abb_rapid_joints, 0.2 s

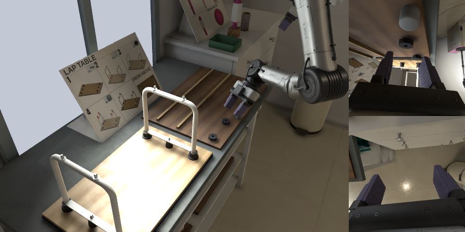R joints -56 41 14 137 -152 56 15, 201 -378 220, 42 6 -91, 14 -99 0, 94. L joints -35 22 -31 114 -38 -85 109, 146 269 77, 25 55 -80, -91 42 1, 50. Torso joints 543. Base. Camera -226 1188 760, 46 -65 -60, -81 -58 1
T_ROB_R: MoveAbsJ [-55.6,40.6,14.0,136.9,-151.9,55.5,15.0], vmax, fine, tool0;
T_ROB_R: g_MoveTo 94.0;
T_ROB_L: MoveAbsJ [-34.5,22.1,-30.9,114.2,-37.6,-84.9,109.4], vmax, fine, tool0;
T_ROB_L: g_MoveTo 50.5;
Set_torso [543.0];
Set_base [0.0,0.0,0.0];

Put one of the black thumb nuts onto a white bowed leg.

T_ROB_R: MoveAbsJ [-55.7,40.6,14.0,136.9,-152.0,55.5,15.0], vmax, fine, tool0;
T_ROB_L: MoveAbsJ [-33.1,21.4,-27.2,111.9,-34.5,-84.4,110.9], vmax, fine, tool0;
